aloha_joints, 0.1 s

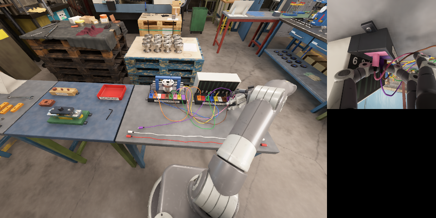R joints 28 60 -25 58 25 120 101, 689 -251 69, 26 74 -62, -95 33 -1, 7, tips 0 -16 159, 30 94 177, 0 14 161, -30 108 171. Torso joints 673. Base. Camera 15 167 677, 63 9 -77, 14 -99 0
[0.480, 1.043, -0.433, 1.012, 0.444, 2.092, 1.761, 0.04, 0.000, -0.016, 0.159, 0.030, 0.094, 0.177, 0.000, 0.014, 0.161, -0.030, 0.108, 0.171, 0.673, 0.000, 0.000, 0.000]

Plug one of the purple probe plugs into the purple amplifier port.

[0.480, 1.053, -0.433, 1.009, 0.447, 2.085, 1.763, 0.00, 0.000, 0.009, 0.141, 0.030, 0.094, 0.177, 0.000, -0.023, 0.131, -0.030, 0.108, 0.171, 0.673, 0.000, 0.000, 0.000]
